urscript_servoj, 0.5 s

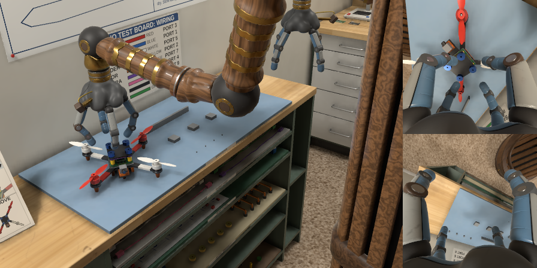R joints 71 46 -89 105 47 -101 -60, 602 -353 1061, 0 0 -100, 0 100 0, 195, tips 0 -110 179, 109 0 179, 0 109 179, -109 0 179. L joints -27 20 52 92 -16 -104 -127, 630 366 979, 0 0 -100, 16 99 0, 82, tips 0 51 179, 51 0 179, 0 -51 179, -51 0 179. Torso joints 631. Base. Camera -449 736 1598, 73 -47 -49, -55 -83 -3
servoj([1.2323, 0.7968, -1.5577, 1.8294, 0.8146, -1.7585, -1.0540]) # right
rq_move(0) # right
set_thumb([0.000, -0.110, 0.179]) # right
set_index([0.109, 0.000, 0.179]) # right
set_middle([0.000, 0.109, 0.179]) # right
set_ring([-0.109, 0.000, 0.179]) # right
servoj([-0.4655, 0.3555, 0.9012, 1.6088, -0.2798, -1.8191, -2.2080]) # left
rq_move(148) # left
set_thumb([0.000, 0.051, 0.179]) # left
set_index([0.051, 0.000, 0.179]) # left
set_middle([0.000, -0.051, 0.179]) # left
set_ring([-0.051, 0.000, 0.179]) # left
set_torso([0.631])
set_base([0.000, 0.000, 0.0000])

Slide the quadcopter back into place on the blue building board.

servoj([-0.6447, 0.4035, 1.1437, 1.6449, -0.3702, -1.8065, -1.2776]) # left
set_thumb([0.000, 0.050, 0.179]) # left
set_index([0.051, 0.000, 0.178]) # left
set_base([0.000, 0.000, 0.0001])
